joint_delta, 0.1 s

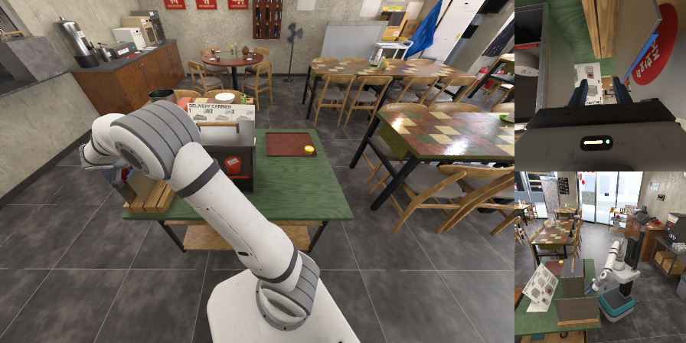R joints -38 34 87 -57 50 -80, 673 298 247, 66 -30 -69, 44 90 3, 46. Torso joints 479. Base. Head -25 45. Camera -3 116 713, 64 -30 -71, -42 -91 0

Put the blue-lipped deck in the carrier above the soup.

R507537409577511410500 B500500500 E501500
